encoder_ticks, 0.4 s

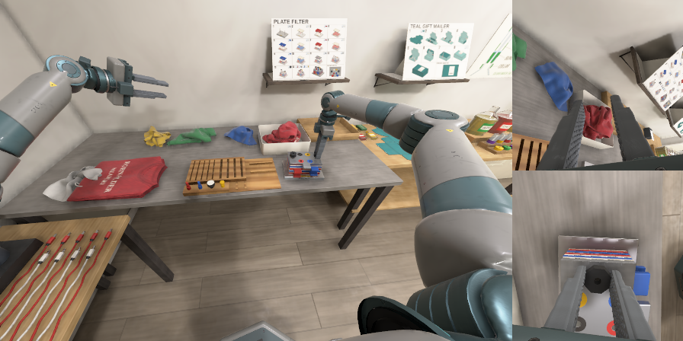R joints 93 52 -98 63 -86 85 125, 699 -536 116, 0 0 -100, -90 43 0, 31. L joints 87 28 -62 61 -77 48 -136, 906 91 416, 57 -74 -35, -3 -45 89, 34. Torso joints 678. Base. Head -18 41. Camera 137 -29 611, 72 -24 -66, -31 -95 0
3104,2644,931,2760,1070,3019,3473,31,3043,2362,1348,2744,1166,2595,503,34,678,0,0,2048,1840,2512

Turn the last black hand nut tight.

3104,2644,932,2760,1071,3021,3699,20,3043,2363,1348,2745,1166,2595,503,34,678,0,0,2048,1840,2512
